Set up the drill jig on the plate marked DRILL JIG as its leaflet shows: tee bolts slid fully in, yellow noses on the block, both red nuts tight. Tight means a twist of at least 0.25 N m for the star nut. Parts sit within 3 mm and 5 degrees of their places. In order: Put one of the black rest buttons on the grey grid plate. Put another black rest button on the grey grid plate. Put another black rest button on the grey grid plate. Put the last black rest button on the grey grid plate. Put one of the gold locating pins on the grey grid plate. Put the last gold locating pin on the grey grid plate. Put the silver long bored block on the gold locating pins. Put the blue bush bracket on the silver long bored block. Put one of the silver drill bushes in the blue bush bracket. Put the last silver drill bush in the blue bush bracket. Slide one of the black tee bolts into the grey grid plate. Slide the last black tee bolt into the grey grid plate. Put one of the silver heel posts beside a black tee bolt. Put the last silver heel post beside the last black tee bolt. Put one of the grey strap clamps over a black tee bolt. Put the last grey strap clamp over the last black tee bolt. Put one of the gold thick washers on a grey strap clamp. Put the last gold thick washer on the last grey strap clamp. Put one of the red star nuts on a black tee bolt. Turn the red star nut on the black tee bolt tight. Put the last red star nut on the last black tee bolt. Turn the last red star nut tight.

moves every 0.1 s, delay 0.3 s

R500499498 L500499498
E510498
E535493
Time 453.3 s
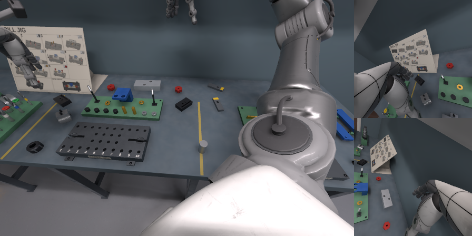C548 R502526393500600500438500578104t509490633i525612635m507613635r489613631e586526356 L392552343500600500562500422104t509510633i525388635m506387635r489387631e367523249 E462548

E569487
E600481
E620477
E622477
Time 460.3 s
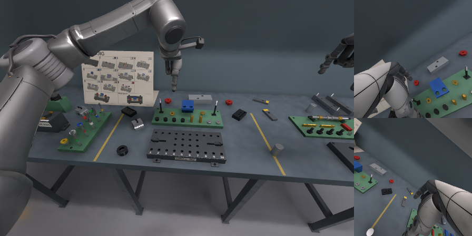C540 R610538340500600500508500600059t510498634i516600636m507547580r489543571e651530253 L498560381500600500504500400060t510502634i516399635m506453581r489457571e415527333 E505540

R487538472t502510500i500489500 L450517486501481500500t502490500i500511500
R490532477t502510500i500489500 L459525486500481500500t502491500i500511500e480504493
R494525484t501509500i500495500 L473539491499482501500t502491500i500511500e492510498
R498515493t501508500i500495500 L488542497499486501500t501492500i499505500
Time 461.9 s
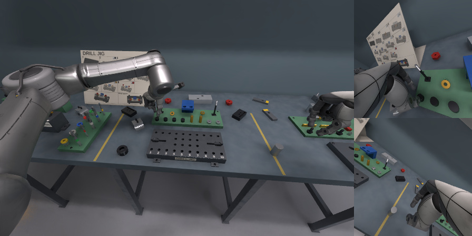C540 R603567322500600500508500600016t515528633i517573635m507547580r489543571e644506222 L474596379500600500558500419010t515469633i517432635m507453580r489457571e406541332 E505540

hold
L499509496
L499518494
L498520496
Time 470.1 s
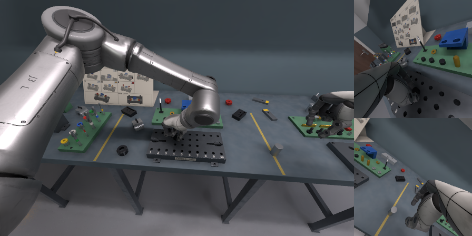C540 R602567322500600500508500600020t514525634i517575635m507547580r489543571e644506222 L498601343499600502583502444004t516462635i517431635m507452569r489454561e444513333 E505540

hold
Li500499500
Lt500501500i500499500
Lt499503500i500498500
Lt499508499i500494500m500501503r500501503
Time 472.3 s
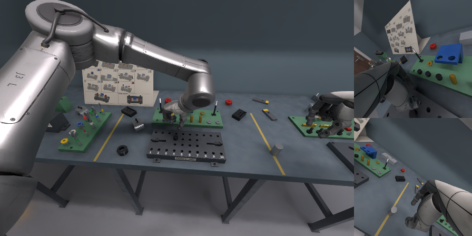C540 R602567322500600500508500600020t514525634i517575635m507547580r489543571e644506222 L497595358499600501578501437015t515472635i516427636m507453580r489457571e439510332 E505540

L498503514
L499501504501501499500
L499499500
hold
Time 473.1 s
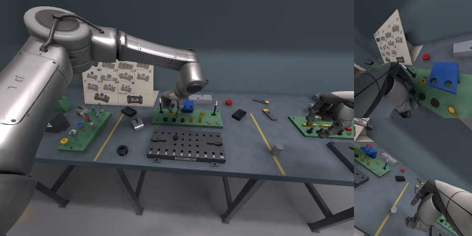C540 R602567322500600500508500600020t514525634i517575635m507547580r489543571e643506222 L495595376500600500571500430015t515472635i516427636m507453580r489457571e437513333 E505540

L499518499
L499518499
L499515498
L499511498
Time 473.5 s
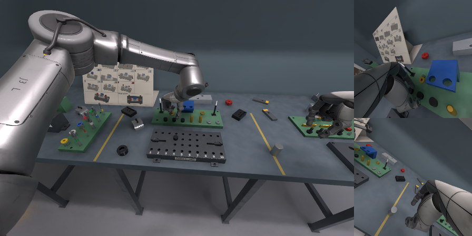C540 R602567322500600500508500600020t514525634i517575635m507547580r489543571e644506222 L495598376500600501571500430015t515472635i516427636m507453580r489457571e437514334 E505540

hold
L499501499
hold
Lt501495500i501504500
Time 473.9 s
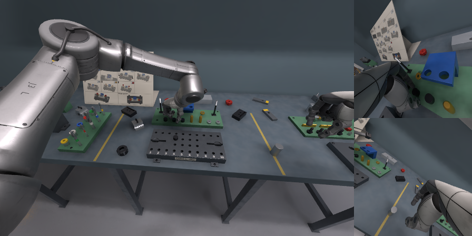C540 R602567322500600500508500600020t514525634i517575635m507547580r489543571e643506222 L495604376500600500571500430015t515472635i516427636m507453580r489457571e438518335 E505540

Lt501494500i501506500
Lt501494500
Lt501495500i500506500
Lt501495500i500501500
Lt500498499i500503499
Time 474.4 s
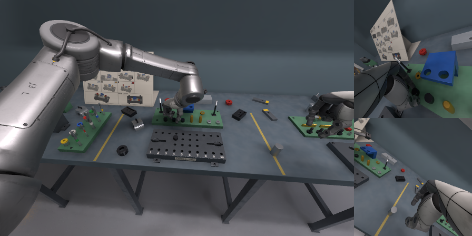C540 R602567322500600500508500600020t514525634i517575635m507547580r489543571e644506222 L495604376500600500571500430008t516467635i517431636m507453580r489457571e438519335 E505540

Lt501494498i501507498m500500499r500500499
Lt501490496i502512496m500500496r500500497
Lt501487496i502514496
Lt501487496m500500496r500500497
L499499499t501487496m500500497r500500497
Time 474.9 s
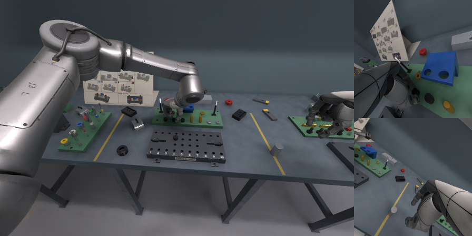C540 R602567322500600500508500600020t514525634i517575635m507547580r489543571e644506222 L495605376500600501571500430006t516465634i517433636m507453580r489457571e438518335 E505540

Lt501487496m500500497r500500497
Lt501488497m500500497r500500497
Lt501488497m500500497r500499497
Lt501488497m500500497r500499497
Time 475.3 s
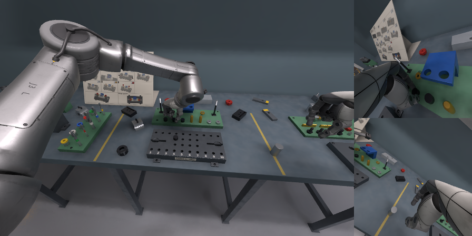C540 R602567322500600500508500600020t514525634i517575635m507547580r489543571e644506222 L495605376500600501571500430005t516464634i517433636m507453575r489457567e438518335 E505540

Lt501487496m500500497r500499497
L499498499t501487496m500500497
L499495499t501487496m500499497r500499498
L499490499t501488496
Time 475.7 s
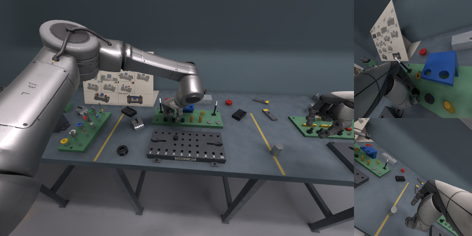C540 R602567322500600500508500600020t514525634i517575635m507547580r489543571e644506222 L495605376500600501571500430005t516464634i517434636m507453572r489456563e438518335 E505540

L499484499t501488496m500499499r500498499
L499480497t501488496
L500480483500498500500t501488497
L500482468500496500500t501488497
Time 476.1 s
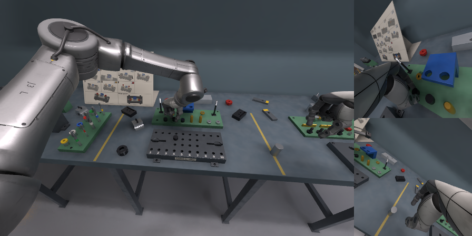C540 R602567322500600500508500600020t514525634i517575635m507547580r489543571e643506222 L495603376500600501571500430005t516464634i517433636m507452568r489455561e438517334 E505540

L501484458500495500500t501488497
L501485454499494500500t501487496e505484494
L501488452499494501500t501487496e507487495
L501490451499494501500t501487496e507491497
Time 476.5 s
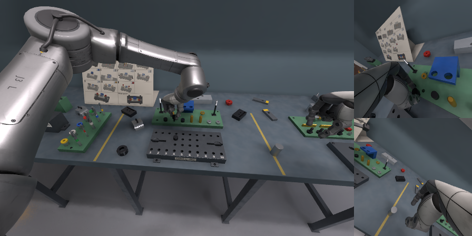C540 R602567322500600500508500600020t514525634i517575635m507547580r489543571e644506221 L496595369500600501573500432006t516464634i517434636m507452568r489453560e436512333 E505540

L501496452499494500500t501488496e510496499
L501503456499494500500t501488496e513500500
L500514469499495501500t501488496
L500520484t500488496
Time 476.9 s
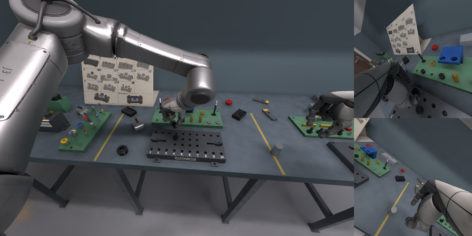C540 R602567322500600500508500600020t514525634i517575635m507547580r489543571e644506222 L497590347500600501579500439005t516464634i517434636m507452568r489453560e439506330 E505540

L499514494499499500500t500488497
Lt500488497
Lt500488497
Lt501487496
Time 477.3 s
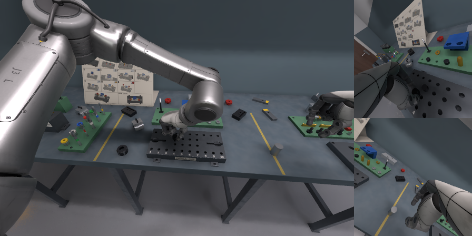C540 R602566322500600500508500600020t514525634i517575635m507547580r489543571e643506222 L497595337500600501582501443006t516464634i517434636m507452568r489453560e443509332 E505540

L499500499t500487496
L499502499t500487496
L498504499t500488496
L498504499t500488496
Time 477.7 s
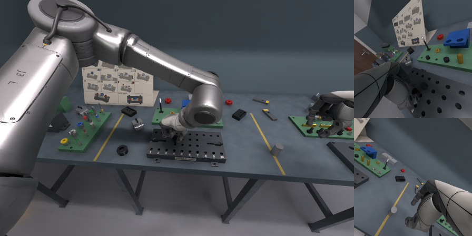C540 R602566322500600500508500600020t514525634i517575635m507547580r489543571e644506222 L497595336500600500582500443006t516464634i517434636m507452568r489453560e443509332 E505540

L499504499t500488496
L499503499t500487496
Lt500487496
L499501499t500488496
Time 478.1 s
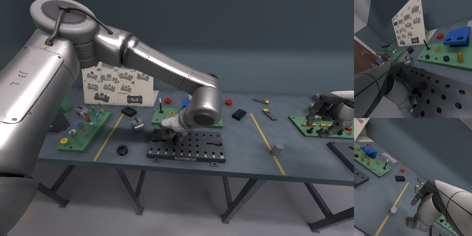C540 R602566322500600500508500600020t514525634i517575635m507547580r489543571e644506222 L497597336500600500582500443006t516464634i517434636m507452568r489453560e443510332 E505540

L499501499t500488496
L499502499t500488497
L499502499t500488497
L499503499t500488497
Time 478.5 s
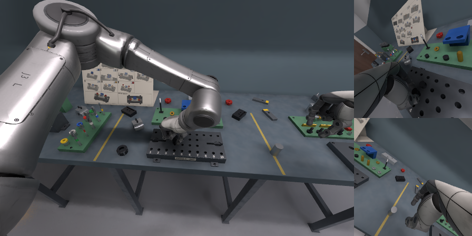C540 R602566322500600500508500600020t514525634i517575635m507547580r489543571e644506222 L497599336500600500582500443006t516464634i517434636m507452568r489453560e444511333 E505540

L499504499501499499500t500487496
L499505499t500487496
L499505499t500487496
Lt500488496
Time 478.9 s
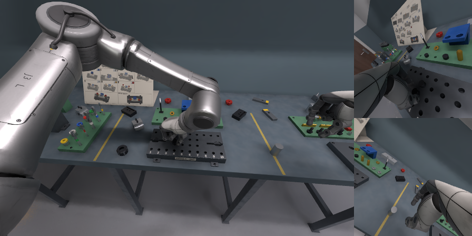C540 R602566322500600500508500600020t514525634i517575635m507547580r489543571e644506222 L497600336500600500583500443006t516464634i517434636m507452568r489453560e444512333 E505540

L499499499t500487496i502513496
Lt500488496
Lt500488496
Lt500488496
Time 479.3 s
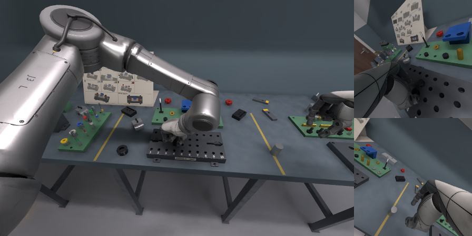C540 R602566322500600500508500600020t514525634i517575635m507547580r489543571e644506222 L497601337501600501583500444006t516464634i517434636m507452568r489453560e444512333 E505540

Lt500487497
Lt500487497
Lt500489497i502512496
Lt500495498i501505498
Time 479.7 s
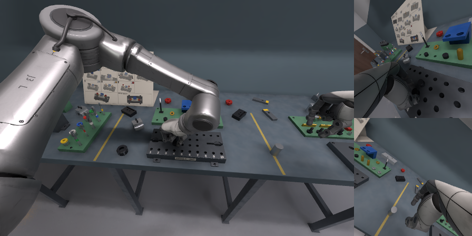C540 R602566322500600500508500600020t514525634i517575635m507547580r489543571e644506222 L497601336501600501583500444006t516464634i517434636m507452568r489453560e444512333 E505540

Lt500500499i499500500
Lt500500499i500499500
Lt500501500i500499500
Li500499500
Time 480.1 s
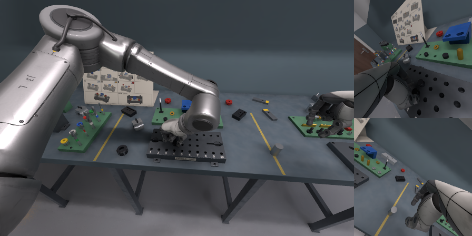C540 R602566322500600500508500600020t514525634i517575635m507547580r489543571e644506222 L497601336501600501583500444007t516465634i517433635m507452568r489453560e444512333 E505540

Lt500502500i500498500
Lt499504500i499495500m500500502r500501502
Lr500502505
Lm500501507r500501506
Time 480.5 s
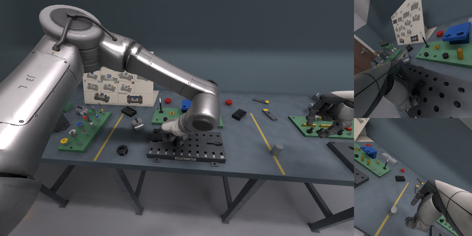C540 R602566322500600500508500600020t514525634i517575635m507547580r489543571e644506222 L497601336501600501583500444009t516467634i517432636m507452568r489453560e444512333 E505540

Lm500501505r500501506
Lt500501500m500501508r500501505
Li500501500r500502505
Lm500500505r500501503
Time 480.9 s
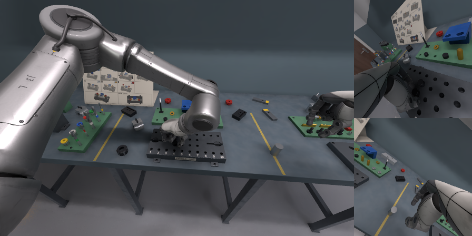C540 R602566322500600500508500600020t514525634i517575635m507547580r489543571e644506222 L497601336501600501583500444015t515470634i516427636m507453572r489455566e444512333 E505540

hold
L499495499
L499488499
L496482507
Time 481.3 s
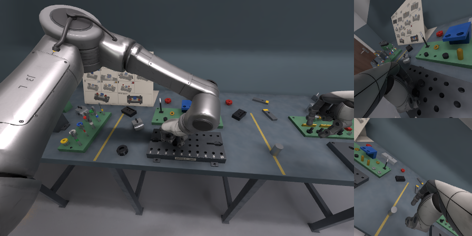C540 R602566322500600500508500600020t514525634i517575635m507547580r489543571e644506222 L497601336501600501583500444015t515471634i516427636m507453578r489457571e444512333 E505540

L492480519
L489484532500501500500t500501500
L486491541
L485496546
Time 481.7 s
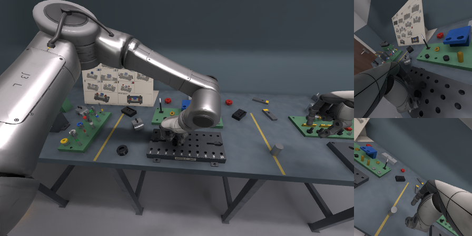C540 R602566322500600500508500600020t514525634i517575635m507547580r489543571e643506222 L496597338501600501583500444015t515471634i516427636m507453580r489457571e442510332 E505540

L485498546500500500500
L485499546
L485500545
L487502538
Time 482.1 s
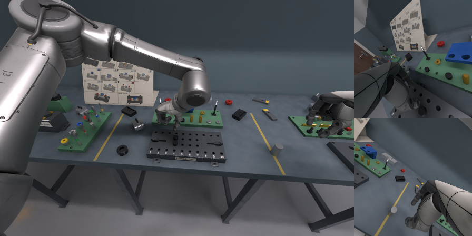C540 R602566322500600500508500600020t514525634i517575635m507547580r489543571e644506222 L491593356500600500582500443016t515472634i516427636m507453580r489457571e433509331 E505540

L490505528
L494505516
L497502505
hold
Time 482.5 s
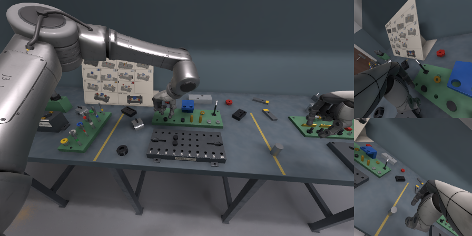C540 R602566322500600500508500600020t514525634i517575635m507547580r489543571e644506222 L485593374500600499582500443016t515472634i516427636m507453580r489457571e430513332 E505540

hold
hold
hold
hold
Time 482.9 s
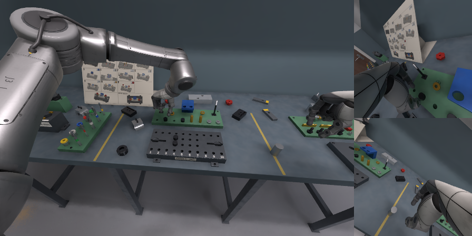C540 R602566322500600500508500600020t514525634i517575635m507547580r489543571e643506222 L485594377500600500582500443016t515472634i516427636m507453580r489457571e430513333 E505540

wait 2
L499507499
L499514500
L499518500499500501500
L499517499
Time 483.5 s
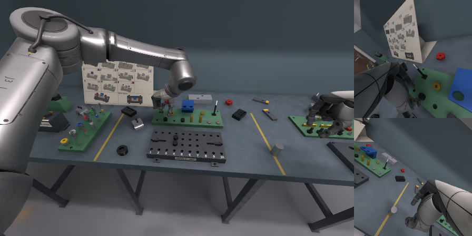C540 R602566322500600500508500600020t514525634i517575635m507547580r489543571e644506222 L485594377500600500582500443016t515472634i516427636m507453580r489457571e430513332 E505540

L499515499
L499510499
L499505499
hold
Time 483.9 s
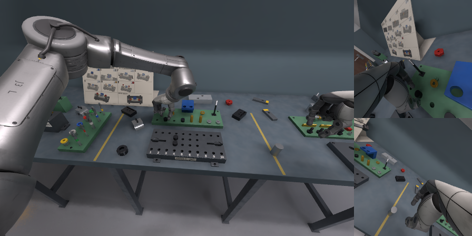C540 R602566322500600500508500600020t514525634i517575635m507547580r489543571e644506222 L484601377499600499582500443016t515472634i516427636m507453580r489457571e432517334 E505540

hold
Lt500497500i500504500
Lt501495500i501506500
hold
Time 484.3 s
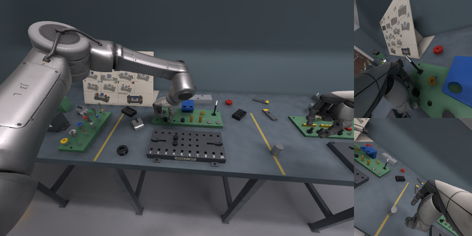C540 R602566322500600500508500600020t514525634i517575635m507547580r489543571e644506222 L484604377499600500582500443016t515472634i516427636m507453580r489457571e432519335 E505540

Lt501496500i501507499
Lt500496500i500506500
Li500506500
Lt500498499i500504499
Lt500493498i501508497m500500498r500500498
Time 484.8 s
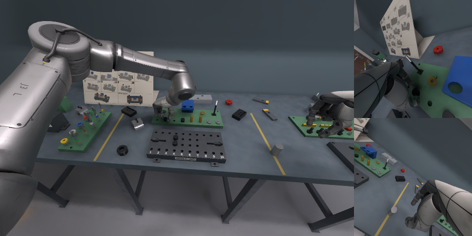C540 R602566322500600500508500600020t514525634i517575635m507547580r489543571e644506222 L484604377499600500582500443008t516467634i517433636m507453580r489457571e432519335 E505540

Lt501488496i502512495m500500496r500500497
Lt501488496r500500497
Lt501487496i502513496m500500497r500500497
Lt501487497m500500497r500500497
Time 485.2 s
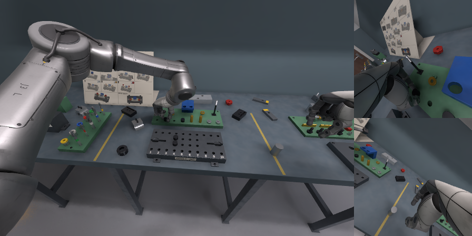C540 R602566322500600500508500600020t514525634i517575635m507547580r489543571e644506222 L484604377499600500582500443006t516466634i517435636m507453579r489456570e432519335 E505540

Lt500488497m500500497r500500497
Lt500488497m500500497r500500497
Lt500488497m500500497r500499497
L499497499t500488497m500500497r500499497
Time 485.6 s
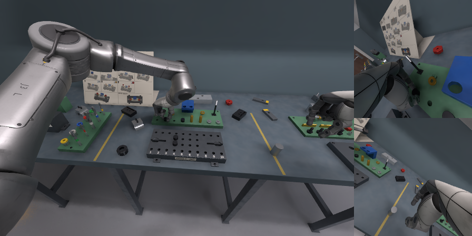C540 R602566322500600500508500600020t514525634i517575635m507547580r489543571e644506222 L484604377499600500582500443006t516465634i517435635m507453574r489456566e432519335 E505540

L499493499t500488497m500500497
L499487499t500487496m500500497r500499498
L499482499t500487496m500499498
L506479493t500487496r500499499
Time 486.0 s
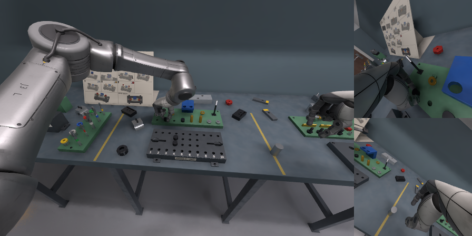C540 R602566322500600500508500600020t514525634i517575635m507547580r489543571e644506222 L484604377499600499582500443006t516466634i517435636m507453571r489455562e432518334 E505540

L517479481t500487496m500499499r500499499
L528483470t500488496e522486497
L535489464t500488496e529492499
L538495461500500500500t500488496e533497500
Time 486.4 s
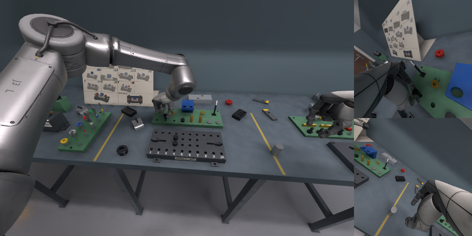C540 R602566322500600500508500600020t514525634i517575635m507547580r489543571e644506221 L485598376500600500582500443006t516466634i517435636m507452568r489455561e432515333 E505540

L539499460t500487497
L538501460t500487497
L538501461500500499500t500487497
L533504465t500487496e539495492
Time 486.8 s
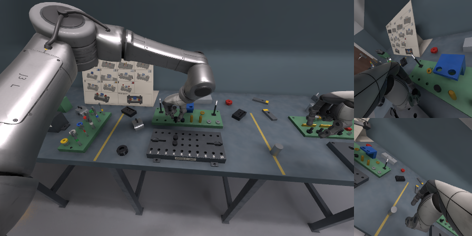C540 R602567322500600500508500600020t514525634i517575635m507547580r489543571e643506222 L499593362500600500582500443006t516466634i517435636m508451568r489454560e442511333 E505540

L525507474t500487496e534494491
L514507484t500487496e521499495
L505503493t500488496
Lt500488496
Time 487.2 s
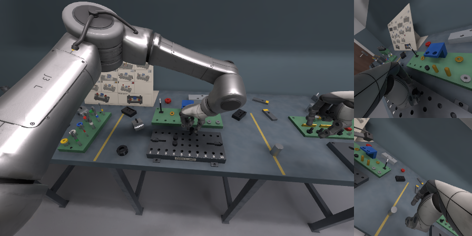C540 R602567322500600500508500600020t514525634i517575635m507547580r489543571e643506222 L515594346500600501582500443006t516466634i517435636m508451568r489454560e458510331 E505540

Lt500487496
Lt500487496
L499500499t500487496
L499502499t500487496
